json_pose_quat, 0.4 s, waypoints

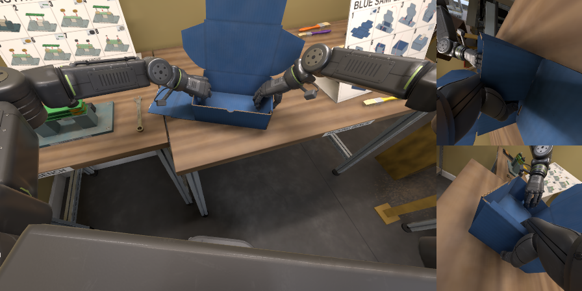R 570 -112 24, 0 0 -100, 11 99 0, 22, tips 12 27 103, 18 61 105, 3 62 105, -11 62 101, -23 62 92. L 605 107 25, 58 -8 -81, 14 99 0, 0, tips 14 -29 103, 18 -39 104, 6 -39 103, -11 -37 101, -23 -39 92. Base. Head 6 57. Camera 122 5 467, 53 6 -84, 10 -99 0
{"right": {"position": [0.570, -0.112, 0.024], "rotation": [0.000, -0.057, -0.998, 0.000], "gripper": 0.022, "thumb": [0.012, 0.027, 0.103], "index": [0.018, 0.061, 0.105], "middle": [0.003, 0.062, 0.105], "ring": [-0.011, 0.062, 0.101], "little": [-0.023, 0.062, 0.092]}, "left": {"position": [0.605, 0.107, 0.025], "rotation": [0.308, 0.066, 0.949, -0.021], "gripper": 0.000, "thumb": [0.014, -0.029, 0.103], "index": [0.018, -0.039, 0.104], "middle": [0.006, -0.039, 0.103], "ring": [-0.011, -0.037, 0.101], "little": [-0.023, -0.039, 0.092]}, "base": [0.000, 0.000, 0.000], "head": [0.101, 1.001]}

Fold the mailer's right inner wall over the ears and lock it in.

{"right": {"position": [0.571, -0.111, 0.023], "rotation": [0.001, -0.058, -0.998, 0.001], "gripper": 0.007, "thumb": [0.017, 0.055, 0.089], "index": [0.018, 0.048, 0.101], "middle": [0.003, 0.050, 0.101], "ring": [-0.011, 0.059, 0.101], "little": [-0.023, 0.059, 0.092]}, "left": {"position": [0.603, 0.107, 0.009], "rotation": [0.326, 0.066, 0.943, -0.023], "thumb": [0.017, -0.057, 0.089], "index": [0.015, -0.021, 0.095], "middle": [0.005, -0.033, 0.100], "ring": [-0.010, -0.034, 0.100], "little": [-0.023, -0.038, 0.092]}}
